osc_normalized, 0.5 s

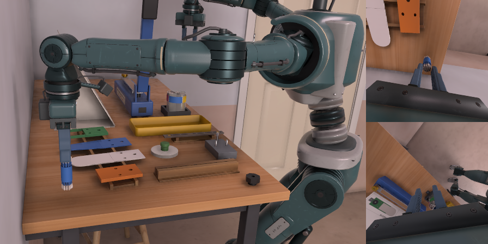R 532 -210 240, 0 -1 -100, -97 -24 0, 28. L 387 647 109, -1 0 -100, -67 75 1, 22. Base. Camera -140 1199 438, 41 -85 -32, -89 -45 6

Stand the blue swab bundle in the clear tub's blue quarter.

[0.000, 0.000, 0.000, 0.000, 0.000, 0.000, 0.49, -0.082, -0.637, 0.223, 0.001, -0.002, 0.104, 0.63, 0.000, 0.000, 0.000]
